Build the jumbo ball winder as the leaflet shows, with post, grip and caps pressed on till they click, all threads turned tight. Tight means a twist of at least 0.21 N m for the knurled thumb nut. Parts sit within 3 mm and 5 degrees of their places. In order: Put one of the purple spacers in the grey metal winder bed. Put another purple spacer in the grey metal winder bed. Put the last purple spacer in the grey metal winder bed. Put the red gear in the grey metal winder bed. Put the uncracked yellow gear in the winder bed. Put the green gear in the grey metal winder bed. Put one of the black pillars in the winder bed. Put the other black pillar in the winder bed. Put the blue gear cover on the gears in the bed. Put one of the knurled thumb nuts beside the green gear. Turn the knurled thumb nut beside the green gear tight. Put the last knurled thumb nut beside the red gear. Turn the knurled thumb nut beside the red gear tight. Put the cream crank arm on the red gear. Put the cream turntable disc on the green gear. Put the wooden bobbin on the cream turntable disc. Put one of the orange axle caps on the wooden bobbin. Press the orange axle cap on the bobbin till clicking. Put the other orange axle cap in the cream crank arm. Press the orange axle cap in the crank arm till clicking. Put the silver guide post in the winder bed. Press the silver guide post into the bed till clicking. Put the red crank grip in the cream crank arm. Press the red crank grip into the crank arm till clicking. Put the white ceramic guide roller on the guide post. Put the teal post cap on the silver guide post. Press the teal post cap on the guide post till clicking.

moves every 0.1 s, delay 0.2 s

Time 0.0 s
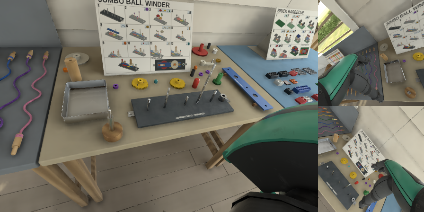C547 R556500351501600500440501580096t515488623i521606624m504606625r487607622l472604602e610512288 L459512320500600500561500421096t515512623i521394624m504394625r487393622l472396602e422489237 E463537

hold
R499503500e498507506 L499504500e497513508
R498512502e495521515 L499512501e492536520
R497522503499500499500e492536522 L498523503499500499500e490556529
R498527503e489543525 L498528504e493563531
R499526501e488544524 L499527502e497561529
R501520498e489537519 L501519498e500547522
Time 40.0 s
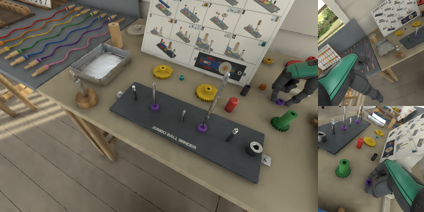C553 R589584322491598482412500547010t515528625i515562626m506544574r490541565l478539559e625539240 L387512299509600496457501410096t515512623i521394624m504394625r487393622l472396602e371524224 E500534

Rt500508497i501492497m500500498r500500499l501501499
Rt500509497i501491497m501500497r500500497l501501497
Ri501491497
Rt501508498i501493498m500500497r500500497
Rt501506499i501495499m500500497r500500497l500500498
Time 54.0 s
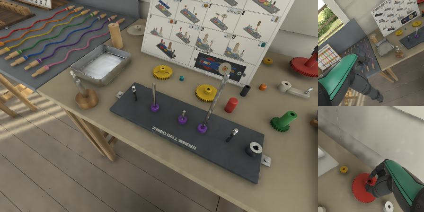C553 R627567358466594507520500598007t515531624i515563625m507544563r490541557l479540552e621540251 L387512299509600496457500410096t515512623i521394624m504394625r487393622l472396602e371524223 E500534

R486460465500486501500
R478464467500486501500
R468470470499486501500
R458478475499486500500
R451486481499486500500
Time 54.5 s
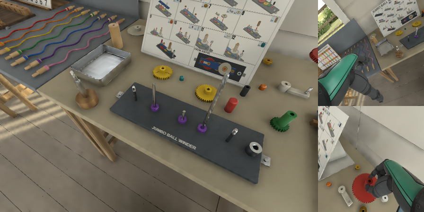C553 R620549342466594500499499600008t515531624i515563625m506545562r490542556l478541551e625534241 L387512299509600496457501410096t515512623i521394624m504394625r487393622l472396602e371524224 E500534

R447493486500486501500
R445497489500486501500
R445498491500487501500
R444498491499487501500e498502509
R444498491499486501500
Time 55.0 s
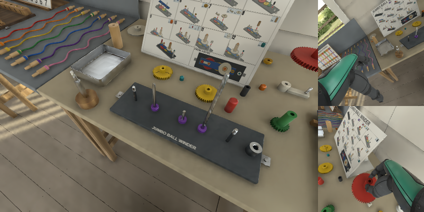C553 R595544332467594492476500597008t515531624i515563625m506545562r490542556l478541551e626532236 L387512299509600496457500410096t515512623i521394624m504394625r487393622l472396602e371524224 E500534

R445498491500486501500
R445499491500487500500
R445499490500487500500
R445498490500487500500
R445497491500487501500
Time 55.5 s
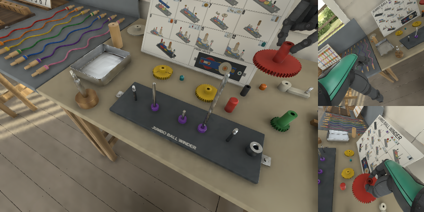C553 R568544327470594484454501589008t515531624i515563625m506545562r490542556l478541551e624534243 L387512299509600496457501410096t515512623i521394624m504394625r487393622l472396602e371524224 E500534

R445498491500487501500
R445498491500486501500
R446498490500486500500e481504531
R445498490500487500500
R445498490500487500500
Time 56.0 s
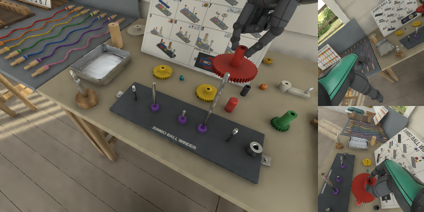C553 R543543322474594478437500577008t515531624i515563625m506545562r490542556l478541551e617539257 L387512299509600496457501410096t515512623i521394624m504394625r487393622l472396602e371524224 E500534

R445498490500487501500
R446498491501487501500
R446498491501488500500
R450500491500488500500
R457501492500490500500t502507498r500501499l500501500e472498520
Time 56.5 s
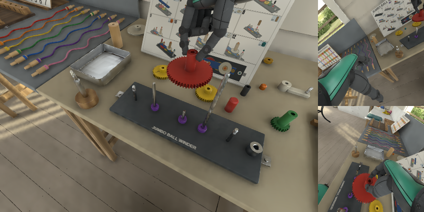C553 R513542317480594473419500559008t515531624i515563625m506545562r490542556l478541551e604541274 L387512299509600496457500410096t515512623i521394624m504394625r487393622l472396602e371524224 E500534

R468503494500493501500
R479506496501496501500
R489507497
R495504499
hold
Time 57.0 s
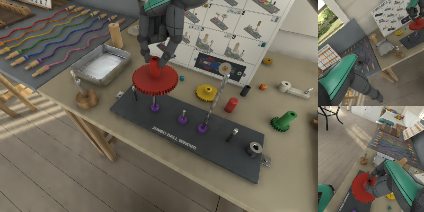C553 R496544314484594470412500547008t516531624i515563625m506545562r490543556l478542551e591541283 L387512299509600496457501410096t515512623i521394624m504394625r487393622l472396602e371524224 E500534

hold
R501499499
hold
R502501499501500501500
R503502499503500501500
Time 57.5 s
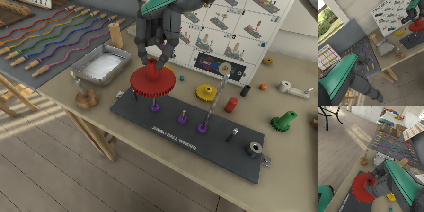C553 R496545313484594471412500548008t516531624i515563625m506545562r490543556l478542551e590542283 L387512299509600496457501410096t515512623i521394624m504394625r487393622l472396602e371524224 E500534

R503502499
R501502500501500501500
R500502500
R500503500
R500503500
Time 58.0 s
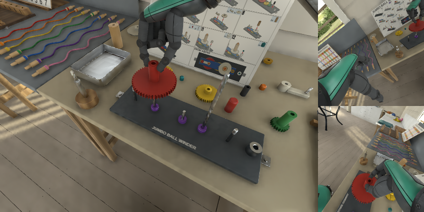C553 R496546313482595473412497547008t516531624i515563625m506545562r490543556l478542551e592543282 L387512299509600496457501410096t515512623i521394624m504394625r487393622l472396602e371524224 E500534

R500503500
R500503500
R500502499
R500501499
hold
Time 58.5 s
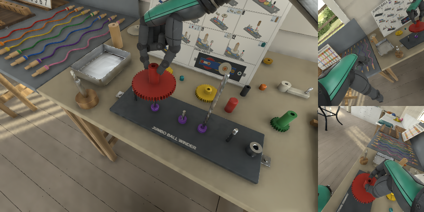C553 R496548313482595473412497547008t516531624i515563625m506545562r490543556l478542551e592544282 L387512299509600496457501410096t515512623i521394624m504394625r487393622l472396602e371524224 E500534

hold
R501505500
R501511500499500500500
R500518500
R500522500
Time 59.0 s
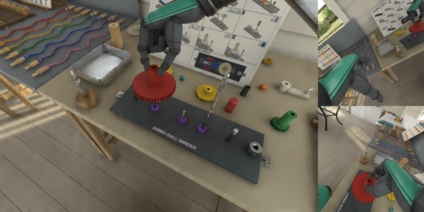C553 R497550313482595473412497547008t516531624i515563625m506545562r490543556l478542551e592544281 L387512299509600496457501410096t515512623i521394624m504394625r487393622l472396602e371524224 E500534

R500525499
R501525499
R501522499
R501519499t500507498i501491497
R500516499
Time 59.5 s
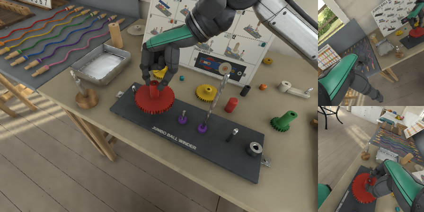C553 R497561313482594472412497547007t516532624i515563625m506545562r490543556l478542551e594550279 L387512299509600496457501410096t515512623i521394624m504394625r487393622l472396602e371524224 E500534

R500513499
R501510500
R501507500e503500498
hold
hold
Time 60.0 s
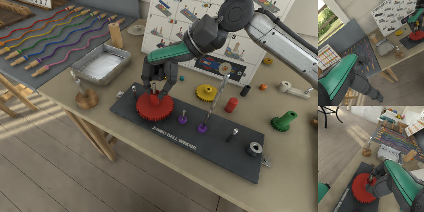C553 R496568313482594472412497547007t515532624i515563625m506545562r490543556l478542551e595553277 L387512299509600496457501410096t515512623i521394624m504394625r487393622l472396602e371524224 E500534

hold
Rt501504499i501493498
Rt500502500i500498500
Rt500499500i500501500
Rt500499500i500501500
Rt500498500i500501500
Rt500497500i500502500
Rt500496500i500504500
hold
Rt500497500m500499505r500499502l500499501
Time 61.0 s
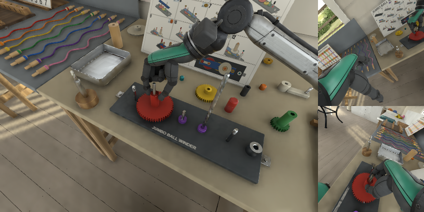C553 R497569313482594472412497547011t515530624i515566626m506545562r490543556l478542551e596553277 L387512299509600496457501410096t515512623i521394624m504394625r487393622l472396602e371524224 E500534

Rt500497500m500498507r500498506l501498505
R501499502m500499508r500498505l500498503
R506496511500498500500m500498504r500497505l501498506
R513492522501496499500t501498501i500501500m500499504r500498504
R523487527502494498500m500500502
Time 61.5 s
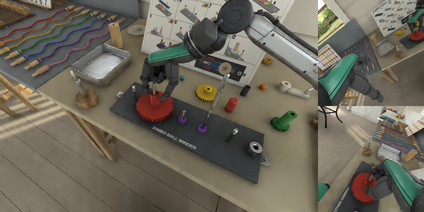C553 R497569314482594472412497547016t514525624i515570626m506543569r490541560l478540554e596553277 L387512299509600496457501410096t515512623i521394624m504394625r487393622l472396602e371524224 E500534

R531485525503493498500m500501503r500500502l500500502
R541493519504492497500
R547504514504491497500r500501501l500500501
R550512512504491497500r500501501
R549514511504491497500e517498487
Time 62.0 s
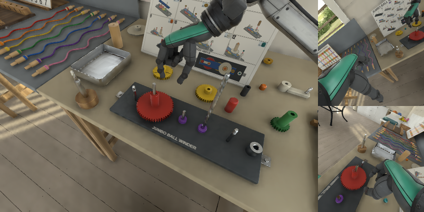C553 R509564325488596474408498538019t515523625i515571626m506543573r490539565l479539559e596549278 L387512299509600496457501410096t515512623i521394624m504394625r487393622l472396602e371524224 E500534

R544514510504492497500r500500501
R537513508503494498500m500500501
R525513505502496499500
R516513503501498499500
R507508502
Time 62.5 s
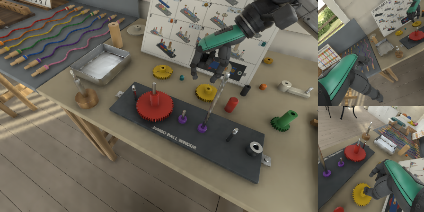C553 R532570331495598479403500524019t515523625i515571626m506543574r490540566l479539559e603549272 L387512299509600496457501410096t515512623i521394624m504394625r487393622l472396602e371524224 E500534

hold
hold
hold
hold
R499507497
R499513494
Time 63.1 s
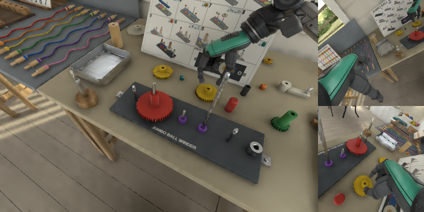C553 R536574332496598480403501523019t515523625i515571626m506543574r490540566l479539559e604550271 L387512299509600496457501410096t515512623i521394624m504394625r487393622l472396602e371524224 E500534

R500516495
R501512498
R500509499
R500507500
hold
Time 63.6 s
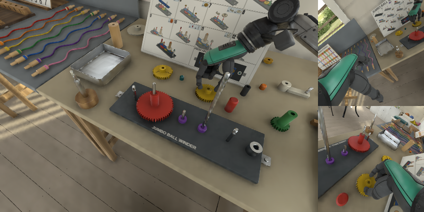C553 R536580330496598480403501523019t515523625i515571626m506543574r490540566l479539559e605552269 L387512299509600496457501410096t515512623i521394624m504394625r487393622l472396602e371524224 E500534

hold
hold
Rt500507500i500494500
hold
Rt500507500i500494500
Rt499506500i500494500
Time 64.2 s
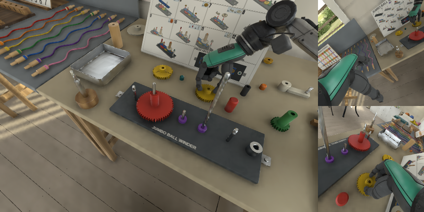C553 R536581330496598480403501523015t515526625i515568626m506543574r490540566l479539559e605553268 L387512299509600496457501410096t515512623i521394624m504394625r487393622l472396602e371524224 E500534

Rt499506500i500494500
Rt500501500i501494500
Rt500505498i501495498
Rt501510497i502491497m500500497r500500498l500501498
Rt501509497i501494497r500500497l501500497
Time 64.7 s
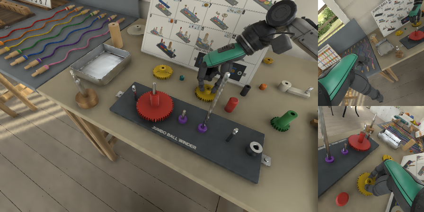C553 R536581330496598480403501523008t515530626i516563627m506543574r490540566l479539559e605552269 L387512299509600496457501410096t515512623i521394624m504394625r487393622l472396602e371524224 E500534

Rt500506498i500496499m500500497l501500497
Rm500500497r500500497l500500498
Rm500500497l500501498
Rt501505499r499501498
hold
